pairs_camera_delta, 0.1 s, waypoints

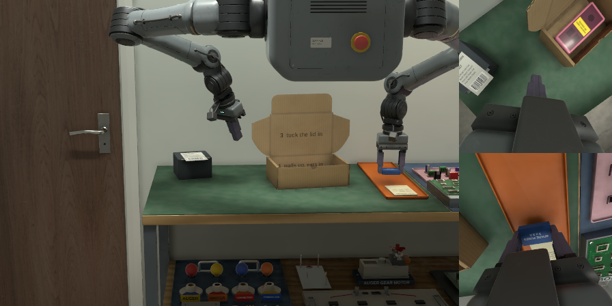R 541 55 2200, 0 97 24, 100 1 -4, 59. L 25 -57 2148, 29 81 51, 72 16 -67, 0. Base. Camera 610, 0 -97 -23

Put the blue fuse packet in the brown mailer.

R: position x=-54 y=-44 z=-18 rotation rx=-0.3 ry=+0.4 rz=+0.0 grip=-3 | L: position x=+0 y=+0 z=+0 rotation rx=+0.0 ry=+0.0 rz=+0.0 grip=+1 | base forward=+0 left=+0 turn_left=+0.0
